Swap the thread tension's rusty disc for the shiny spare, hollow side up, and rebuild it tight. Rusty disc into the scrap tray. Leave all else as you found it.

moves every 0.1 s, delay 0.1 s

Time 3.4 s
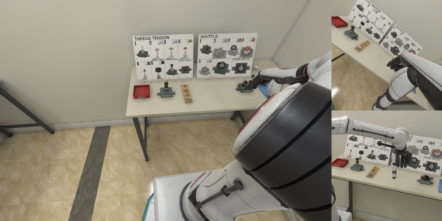C550 R601614360499600500488500599136t521485675i530648677m506649678r482650673l460647646e531534264

hold
Ri499500500m500498500
Ri497500500m500473498r500485502l500497502
Ri494500500m501437479r501441491l502469509
Ri493500499m502424446r502417458l509424494
Rm503447440r503432425l510415454
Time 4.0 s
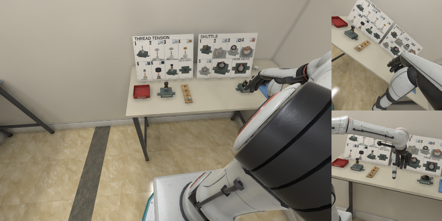C550 R601614360499600500488500599125t521485675i526648677m506614673r482624674l461637651e531534264

Rm502479459r502471436l506448436
Rm501496485r501495468l501487452
R500500500m500499492r501500493l500502483
Ri500501500m500500494r501500497l501502492
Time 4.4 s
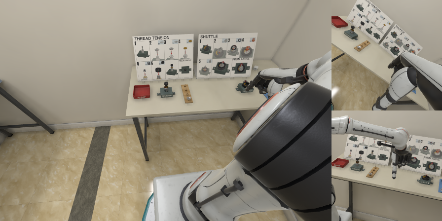C550 R601614360500600500488500599097t521484675i522643678m509562613r485557598l470553598e531534264

R495500502500497500500t500506501i500496500m500500495
R488499506500492500500t500511501i500491500
R479500513500488500500t500508501i500495500
R470501519500487500500t500506500i500497500
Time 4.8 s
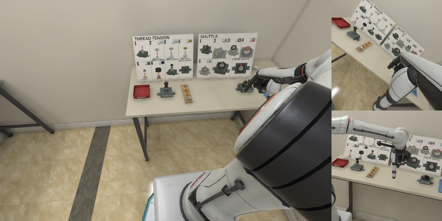C550 R599614361500600500482500598087t522491676i522638678m509562606r486557594l470555585e532534264

R462501524500487500500i500497500
R457501527500488500500t500509501i500490501m500500497r499501498l500500498
R454502528501488501500t500503500i500499500m501500500r499500500l500500499
R453502529501488501500t499500500i500503500m500500501r500500501l500500501
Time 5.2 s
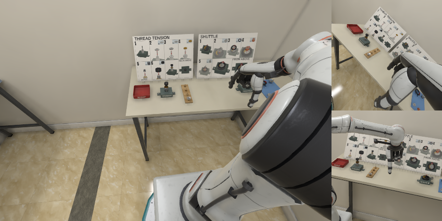C550 R584615371501600499463502593077t522498677i522631678m509562605r486557593l470555584e534534266

R454503529501488501500t500497499
R453504529501488501500t500498500
R454505528502488502500
R454505528502487502500
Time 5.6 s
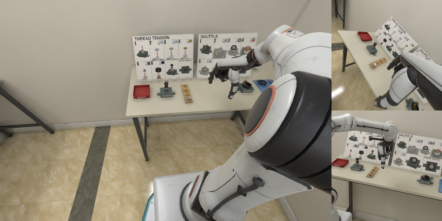C550 R564617383501600498447502585078t521498676i522634678m509562606r486557594l470555585e536534270

R455506528501488501500
R455507528501488501500
R454508528502488501500
R454509528502488501500
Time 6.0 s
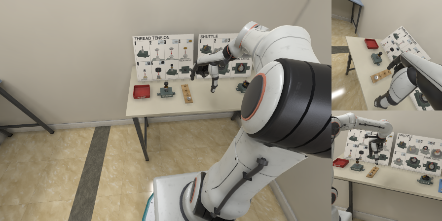C550 R546619394501600498434502575079t521498677i522634678m509562606r486557594l470555585e538535279

R455510528501488502500
R455512528501487502500
R456516527501487501500
R457519526502488501500
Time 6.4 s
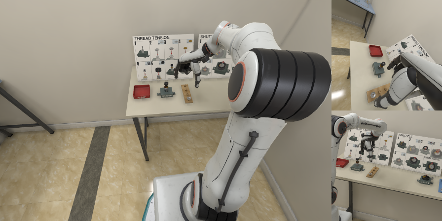C550 R524624408501600499419501558079t521498677i522634678m509562606r486557594l470555585e538538293

R461523523502488501500
R469525518501488502500
R480523512501488502500
R491519506502488501500
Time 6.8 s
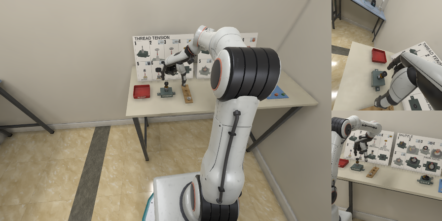C551 R509633417501600499410502544079t521498677i522634678m509562606r486557594l470555585e535545308

R497512502501491501500
R500504500
hold
hold
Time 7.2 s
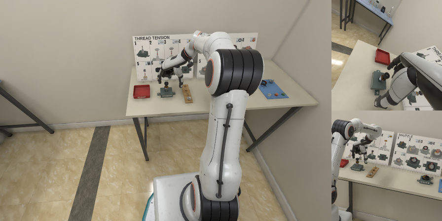C551 R504640419500600499405501530079t521498677i522634678m509562606r486557594l470555585e535549314

hold
hold
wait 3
R507499497501500500500
R513499493
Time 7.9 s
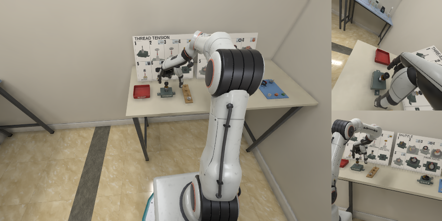C551 R504640419500600500405500530079t521498677i522634678m509562606r486557594l470555585e535549314

R516499485
R516499479
R519499481
R522499490i499498500
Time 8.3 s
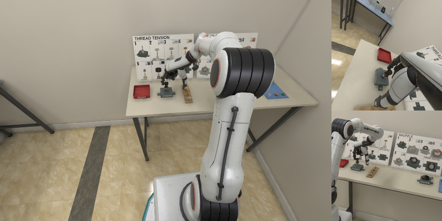C551 R510640414500600501405500530080t521498677i522637678m509562606r486557594l470555585e537546309

R522499503i499495500
R518500514
R509499522i496496500
R497500525i494501499
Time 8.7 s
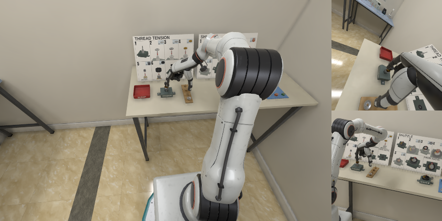C550 R518640414499600501404499529077t521498677i526631679m509562606r486557594l470555585e539546311

R484500516i497504499
R477499505i497508499
R478498492i500508499
R483498482i502507500
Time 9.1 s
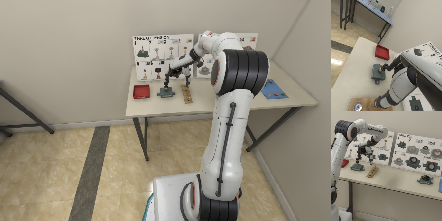C551 R514640420500600500405500530077t521498677i518630678m509562606r486557594l470555585e538550315

R496499478i503502500
R507499479i503499501
R517499487i502496501
R522499497i502494502
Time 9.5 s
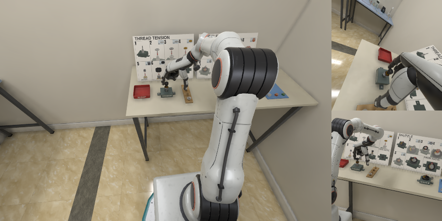C551 R512640413500600501405500531082t521498677i521641677m509562606r486557594l470555585e537545308

R520500509i500492501
R514500519i497492501
R504500524i494494500
R491500523i493502499
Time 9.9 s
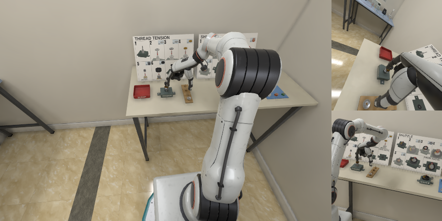C550 R519639415499600501404499528076t521498677i527630679m509562606r486557594l470555585e540547312

R480499510i496505499
R476498498i498508499
R481498487i500509499
R488499478i503507499
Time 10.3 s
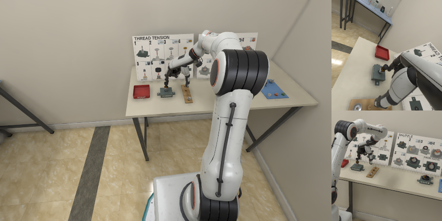C551 R513640420500600500405500531077t521498677i517630678m509562606r486557594l470555585e538549315

R501499477i504501500
R512499481i504498501
R520499492i503495501
R523499503i501494501
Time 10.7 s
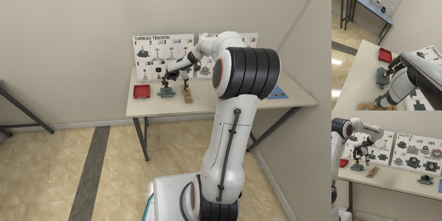C550 R512639412500600501405500530082t521498677i521641677m509562606r486557594l470555585e537545308

R517500515i499493501
R509500522i497494501
R496501523i493499500
R484500516i496503499
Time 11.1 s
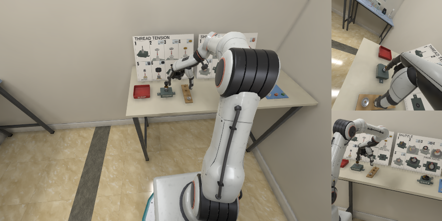C550 R519639417499600501404499529076t521498677i524630679m509562606r486557594l470555585e540548313

R478498505i497508499
R477499493i499510499
R483498482i501510499
R493499476i504505499
